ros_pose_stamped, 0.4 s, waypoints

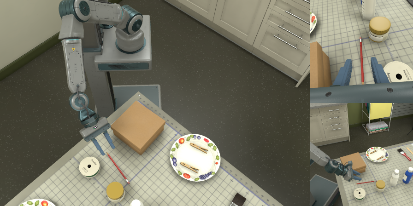R -25 -657 96, 44 -62 -65, -81 -58 1, 37. Camera 141 -1155 1223, 3 53 -85, 100 -4 1
pose: {position: {x: -0.0252, y: -0.6569, z: 0.0960}, orientation: {x: 0.808, y: -0.413, z: 0.372, w: 0.195}}
gripper: {position: 0.0369}

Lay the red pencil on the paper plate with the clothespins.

pose: {position: {x: 0.0081, y: -0.7029, z: 0.0163}, orientation: {x: 0.806, y: -0.417, z: 0.371, w: 0.197}}
gripper: {position: 0.0329}
